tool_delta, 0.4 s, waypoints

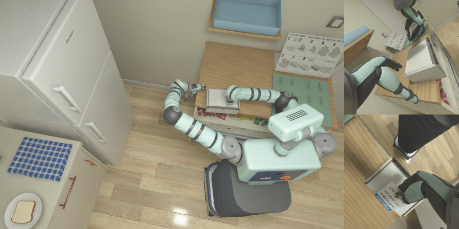R 349 1211 721, 7 56 82, -4 83 -56, 0, tips 13 35 103, 18 42 104, 3 40 105. L 159 1225 753, 24 97 10, -88 26 -40, 80, tips 13 7 104, 18 -85 105, 3 -86 105. Base. Camera 2250, -1 90 44, 100 1 0

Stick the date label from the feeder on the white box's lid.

R501511506500500496500t503529483i498479488m502485490 L502484505501501505491t500495500i500503500m501506500 B500500500
